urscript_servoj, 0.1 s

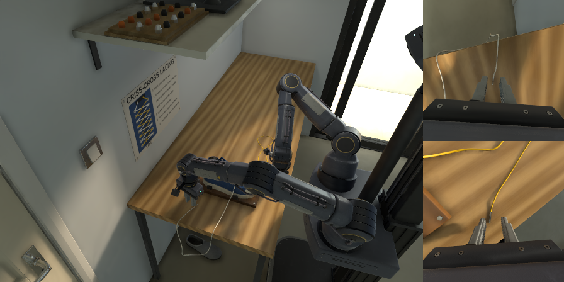R joints 13 57 41 129 -80 70 128, 309 -139 36, -2 -28 -96, -56 -79 25, 30. L joints -4 69 8 47 -29 69 86, 654 130 71, 0 0 -100, 92 -39 0, 24. Torso joints 535. Base. Camera 363 818 1047, 21 -73 -65, -96 -28 0
servoj([0.2336, 0.9979, 0.7211, 2.2430, -1.4035, 1.2216, 2.2394]) # right
rq_move(185) # right
servoj([-0.0666, 1.2034, 0.1334, 0.8277, -0.5084, 1.2033, 1.4966]) # left
rq_move(199) # left
set_torso([0.535])
set_base([0.000, 0.000, 0.0000])

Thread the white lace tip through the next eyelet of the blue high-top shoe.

servoj([0.2328, 0.9445, 0.7616, 2.2491, -1.3386, 1.2373, 2.2064]) # right
servoj([-0.0679, 1.2425, 0.1243, 0.8331, -0.5108, 1.1613, 1.5113]) # left
rq_move(213) # left
